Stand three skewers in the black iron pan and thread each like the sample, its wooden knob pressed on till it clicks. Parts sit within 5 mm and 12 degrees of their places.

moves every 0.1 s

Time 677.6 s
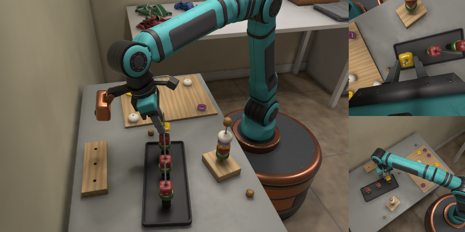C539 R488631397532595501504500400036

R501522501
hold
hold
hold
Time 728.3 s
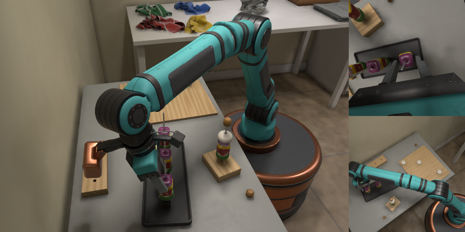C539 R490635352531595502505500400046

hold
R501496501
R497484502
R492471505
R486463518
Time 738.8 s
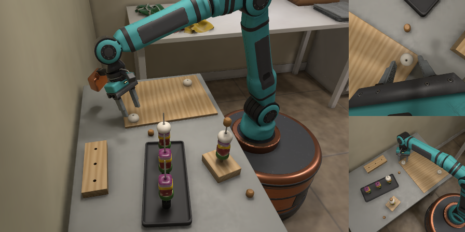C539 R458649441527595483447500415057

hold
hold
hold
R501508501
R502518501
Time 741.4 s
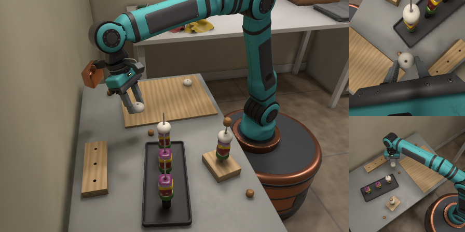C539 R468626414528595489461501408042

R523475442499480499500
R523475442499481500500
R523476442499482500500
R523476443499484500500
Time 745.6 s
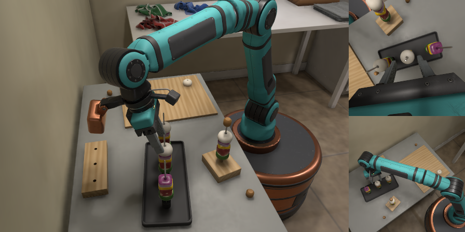C539 R488622376531595499496500400055

R495446530
R499454546
R503469558
R508485566
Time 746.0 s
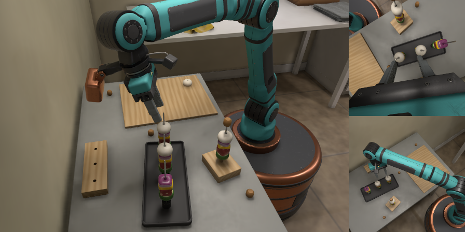C539 R487609391531595499496500400055

R511498568
R513507569
R513513569
R514517568
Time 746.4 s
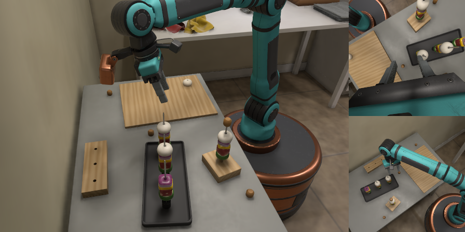C539 R490611414532595499496500400055

R514520566500500501505
R515523566
R515524565500500501497
R516526565
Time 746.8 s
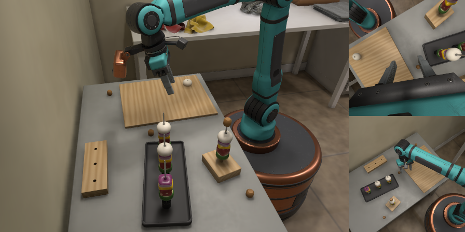C539 R495620436531595498496499400057

R515526564
R515527564
R515526564
R516526564
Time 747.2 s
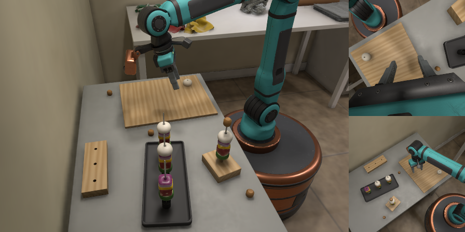C539 R500629457531595498496499400057

R516526564
R516526564
R515526564
R515527564
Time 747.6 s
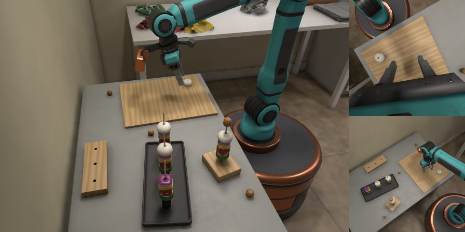C539 R505638479531595498496499400057

R515527563
R515526562
R513523556
R511518546
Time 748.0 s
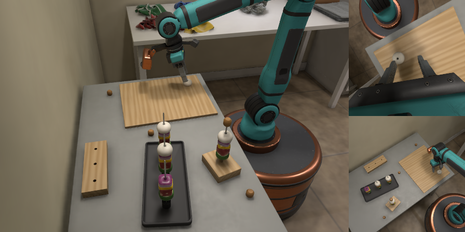C539 R509646497531595498496499400057

R508513532
R504506518
hold
hold
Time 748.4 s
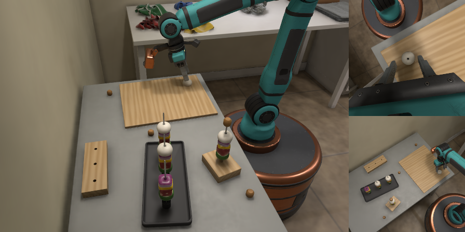C539 R510650505531595498496500400057

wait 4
R500499499
hold
hold
R501500500
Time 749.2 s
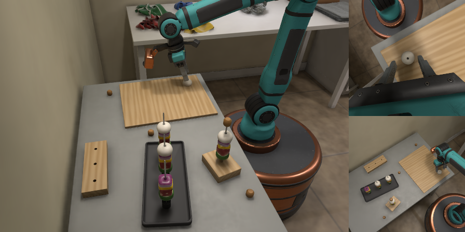C539 R510650505531595499496500400057

hold
hold
hold
R501508499
R501518499
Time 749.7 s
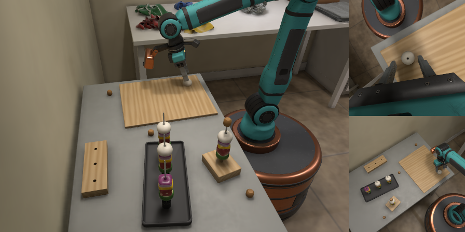C539 R510651505531595499496500400057

R501523499
R501522499
R501515499
hold
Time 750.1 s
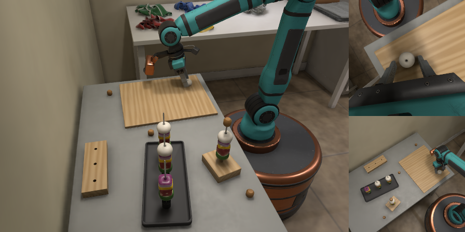C539 R510658504531595499496500400057

hold
R501499500500500500479
R501499500
hold
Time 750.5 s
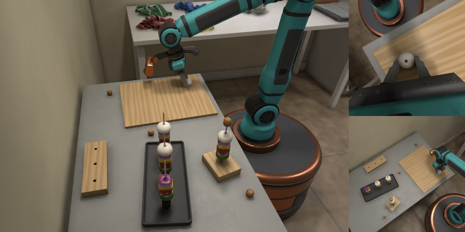C539 R510659504531595499496500400042

hold
R501497500
R501484498
R500469493
R497457481
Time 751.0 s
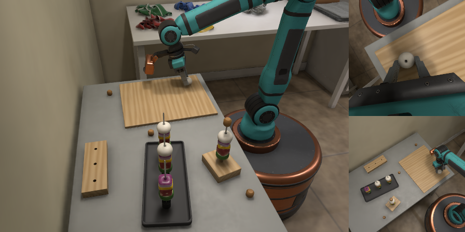C539 R510655503531595499496500400041

R495452467
R493454455
R492458448
R491463443
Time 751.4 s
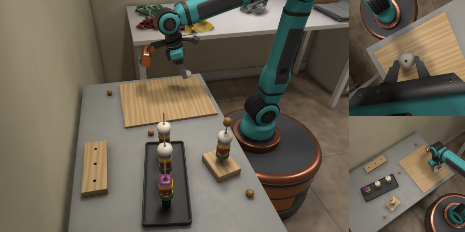C539 R508639490531595499496500400041

R490466441
R490469439
R489472438
R490474437
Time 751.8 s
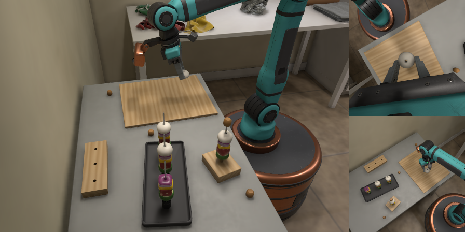C539 R504629470531595499496501400041

R490475436
R490476435
R489478435
R489479435
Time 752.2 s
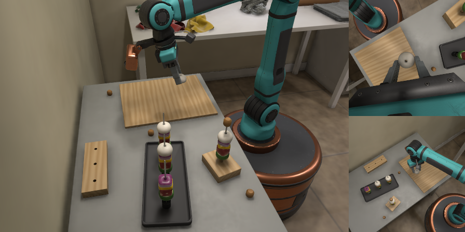C539 R500621448531595499496501400041

R489480435
R489480435
R489480435
R489481435
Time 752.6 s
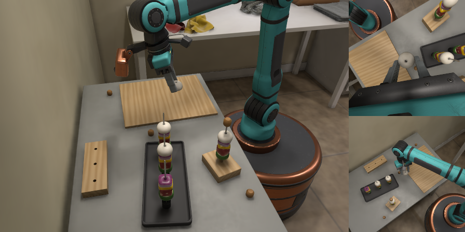C539 R496614426531595499496500400041

R490481435
R490482435
R489483435
R489484435
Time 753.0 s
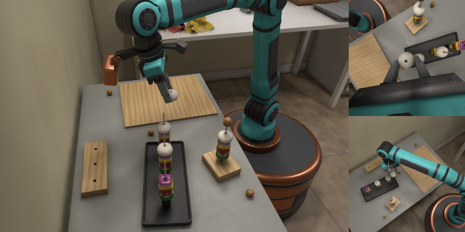C539 R493608404531595499496500400041

R489485434
R490486434
R489488434
R489491434
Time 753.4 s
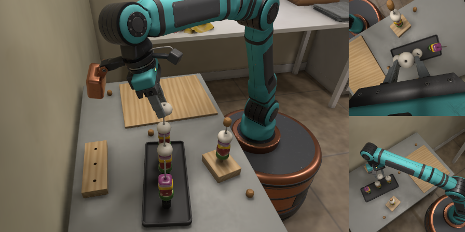C539 R489604382531595499496500400041

R489495434
R490503436
R491511441
R493519455
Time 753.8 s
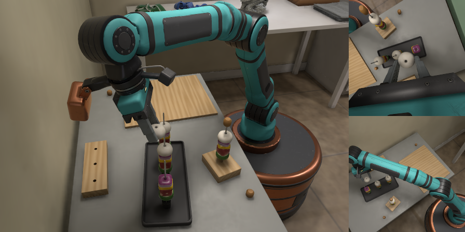C539 R485603362531595499496500400041

R496522472
R498516487
hold
hold
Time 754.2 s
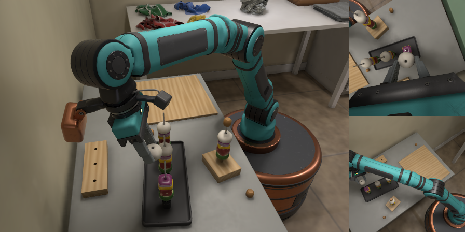C539 R484610352531595499496500400041

R501500501
hold
hold
R509500501
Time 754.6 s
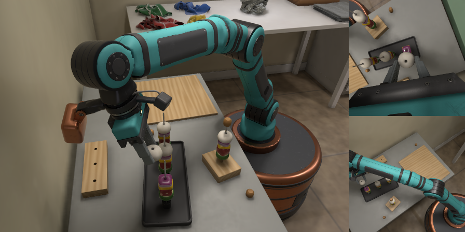C539 R484611352531595499496500400041

R516502500
R520504500
R518506501
R512509501
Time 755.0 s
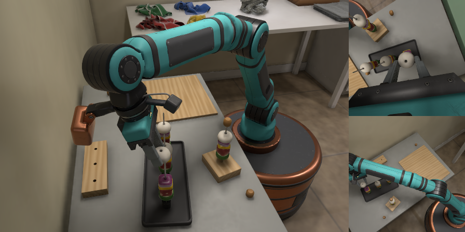C539 R489612352531595499496500400041

R506511501
R503513501
R501516501
R501524501
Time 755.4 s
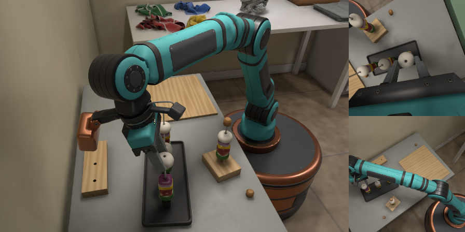C539 R490617352531595499496500400041

R501532501
R501535501
R501530501
R501519501
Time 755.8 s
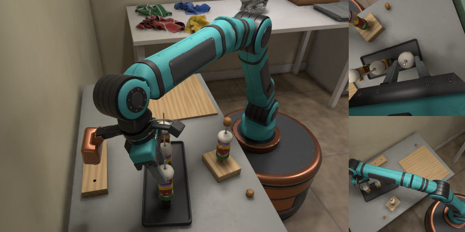C539 R490627352531595499496500400041

hold
hold
R501499501
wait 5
R502498502
hold
